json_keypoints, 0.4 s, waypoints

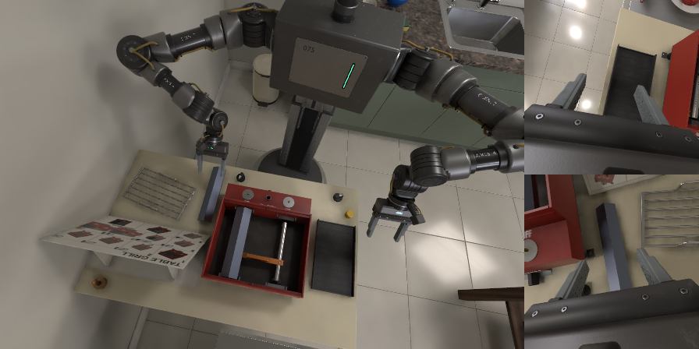R 454 -289 125, 58 9 -81, 16 -99 0, 76. L 512 343 226, 56 10 -82, 18 -98 0, 77. Base. Camera 827 7 1027, -43 -11 -90, -33 94 5
{"right": {"points": [384.1, -300.3, 222.5, 446.2, -242.0, 125.3, 461.4, -336.9, 125.6]}, "left": {"points": [444.0, 330.7, 323.9, 520.1, 295.1, 225.7, 503.2, 390.1, 225.5]}, "base": [0.0, 0.0, 0.000]}

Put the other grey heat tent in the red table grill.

{"right": {"points": [425.4, -290.6, 150.7, 487.6, -232.0, 53.6, 502.8, -326.9, 53.7]}, "left": {"points": [443.7, 330.4, 324.1, 519.9, 294.8, 225.9, 503.0, 389.8, 225.7]}}
